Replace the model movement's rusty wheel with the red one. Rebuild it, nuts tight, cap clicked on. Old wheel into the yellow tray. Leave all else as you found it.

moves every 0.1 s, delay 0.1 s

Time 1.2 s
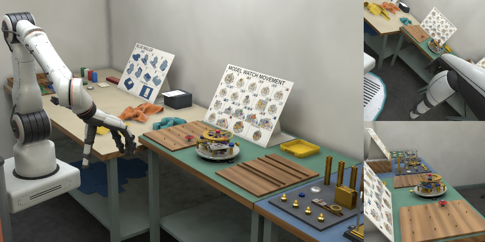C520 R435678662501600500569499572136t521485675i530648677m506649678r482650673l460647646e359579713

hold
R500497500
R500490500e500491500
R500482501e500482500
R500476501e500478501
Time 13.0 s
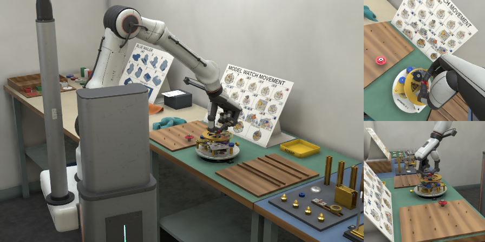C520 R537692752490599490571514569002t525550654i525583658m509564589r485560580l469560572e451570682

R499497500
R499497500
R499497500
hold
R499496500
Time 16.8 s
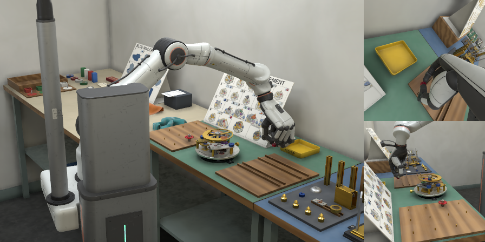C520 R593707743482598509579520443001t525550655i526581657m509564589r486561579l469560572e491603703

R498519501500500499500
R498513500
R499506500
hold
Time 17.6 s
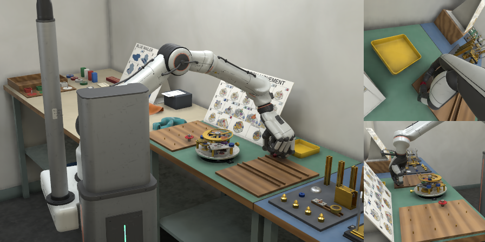C520 R593715743483598508579519442002t525549655i526581657m509564589r486561579l469560572e492605704

Rt500498500i499502500
Rt500498500i499503500
Rt500497500i499503500
Rt500492500i499509500m500499506r500498505l501498505
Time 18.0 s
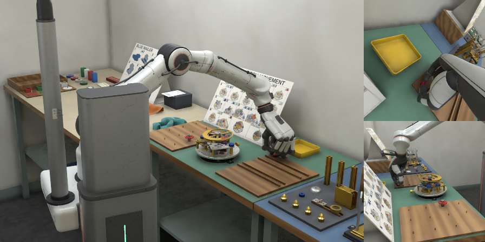C520 R593715743483598508579519442005t525547655i525583656m509564589r486561579l469560572e492605704

Rt500493500i499511500m500499508l500498504
Rt500496500i499511500m500499508r500498510l501497508
Ri499508500m500500509r500499507l500499505
Rt499500500m500500508r500500505l500500504
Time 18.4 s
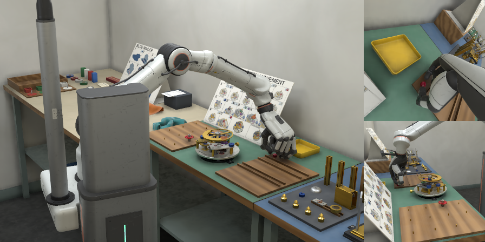C520 R593715743483598508579518442016t525541655i525594655m509562599r486558589l469556580e492605704

Ri499503501m500500506r500500503l501500502
Rr500500503l501500502
Ri499501502m500499501l501500502
R499494500r500499502l500500502
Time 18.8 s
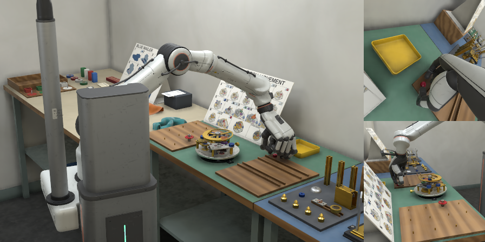C520 R593715743483598508580518442017t524540655i524595656m509562605r486558592l469557582e492605704

R499485500i499500502m500500501l500499502
R497472500500499500500i500498500r500499501
R494460500500497500500i500497499l501499501
R486461502499492499500
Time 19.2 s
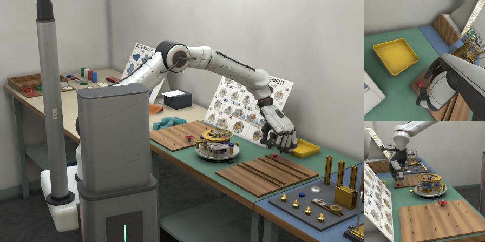C520 R592704743484598508581518444016t524540655i524594657m509562605r486557594l469556584e489600703

R476473504499486497500i500498499
R468484506499481496500
R466487506498480496500i500499500
R467487505499480496500
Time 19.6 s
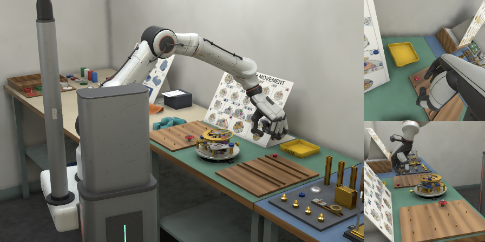C520 R581695746488599502593512466015t524541655i524593656m509562605r486557594l470555584e476586698

R467487505499481497500
R467488505500481497500
R467489505500480496500
R467491503501480496500
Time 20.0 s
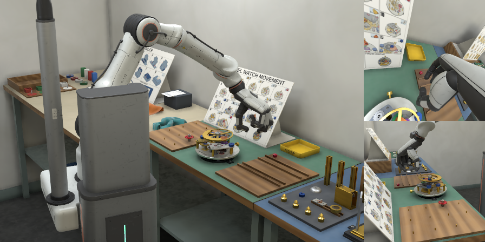C520 R567690748495600498600505496015t524541655i524593657m509562605r486557594l470555584e462576691

R467492504501481497500
R467492504501481497500
R467492504502480497500
R467492503503480497500
